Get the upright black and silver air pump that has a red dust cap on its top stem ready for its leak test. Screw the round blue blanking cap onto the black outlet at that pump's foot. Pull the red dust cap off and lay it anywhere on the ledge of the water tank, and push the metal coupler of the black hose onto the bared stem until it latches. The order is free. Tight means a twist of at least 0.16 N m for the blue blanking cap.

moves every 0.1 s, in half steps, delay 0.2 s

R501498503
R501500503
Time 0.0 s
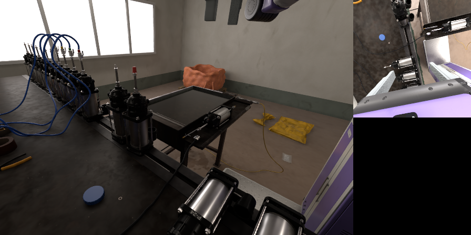C527 R528492364500600500564500577110e609443384

R503506503e500510500
R503516503e502520501
R501524503e500528500
R501532503e500534500
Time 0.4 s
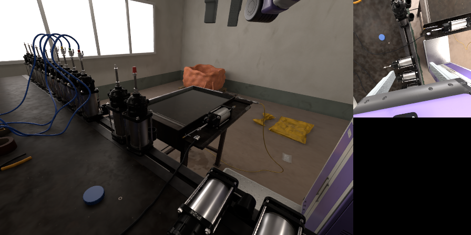C527 R528493364500600500564500577110e608444384

R501542503e500542500
R502550501e503550499
R502546501e503546499
R503536503e502538501
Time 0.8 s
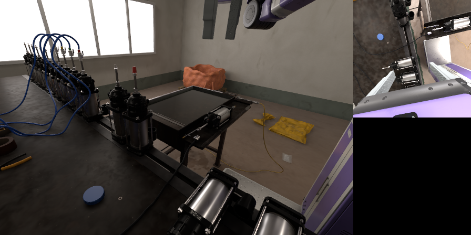C527 R528502364500600500564500577110e609451384

R503536503e500540500
R501536503e500540500
R501536503e500540500
R502534501e500538500
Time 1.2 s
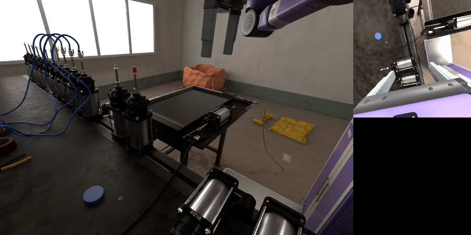C527 R528512364500600500564500577110e609461384

R502534501e500538500
R501534503e500536500
R501536503e500536500
R501534503e500536500
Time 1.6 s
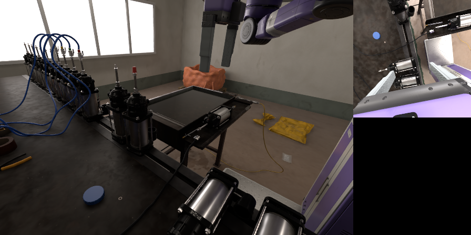C527 R528521364500600500564500577110e609472383

R501534503e500538500
R501534503e500538500
R502534501e500536500
R502532501e502536501
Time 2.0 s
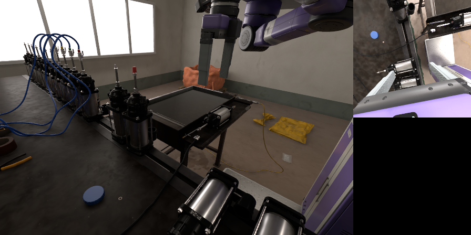C527 R528529364500600500564500577110e609480383

R503532503e500536500
R503532503e500536500
R501534503e500536500
R501534503e500536500
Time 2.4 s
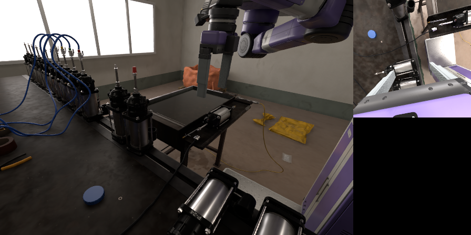C527 R528536364500600500564500577110e609486383

R501534503e500536500
R502532501e500536500
R502532501e500536500
R501532503e500536500
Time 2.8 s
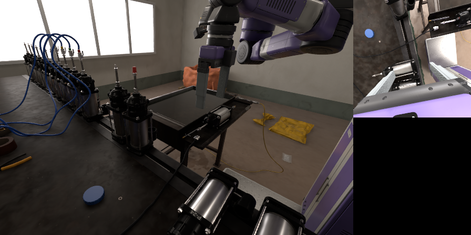C527 R528545364500600500564500577110e609496383

R501532503e500534500
R501530503e500532500
R501524503e499528502
R502516501e499524502
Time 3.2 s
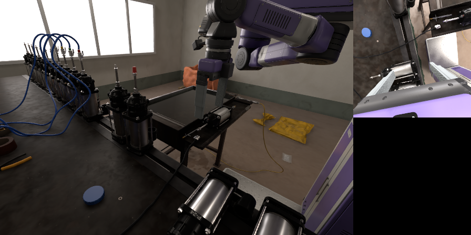C527 R528553364500600500564500577110e609503383

hold
hold
R501498503
hold
